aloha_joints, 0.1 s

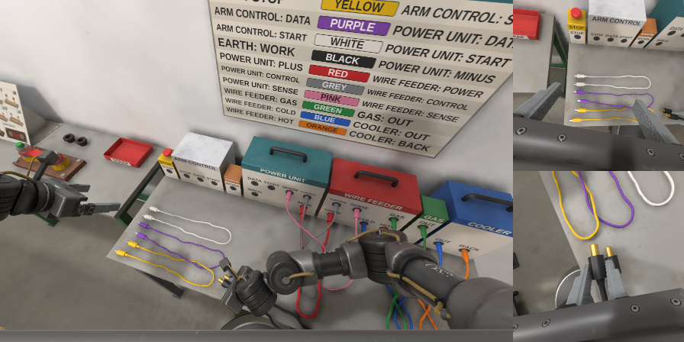R joints 37 9 -101 101 -27 -61 76, 280 84 53, 24 41 -88, 86 -51 0, 23. L joints 3 76 -4 127 -62 -16 92, 440 416 316, 51 -27 -82, -48 -88 0, 110. Torso joints 930. Base. Head 0 51. Camera 126 0 819, 62 0 -78, 0 -100 0
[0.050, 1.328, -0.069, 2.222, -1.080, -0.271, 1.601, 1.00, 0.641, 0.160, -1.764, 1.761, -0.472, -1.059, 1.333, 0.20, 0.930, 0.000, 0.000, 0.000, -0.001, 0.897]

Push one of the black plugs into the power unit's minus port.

[0.050, 1.327, -0.069, 2.222, -1.080, -0.272, 1.601, 1.00, 0.641, 0.160, -1.764, 1.761, -0.472, -1.059, 1.333, 0.00, 0.930, 0.000, 0.000, 0.000, -0.001, 0.896]
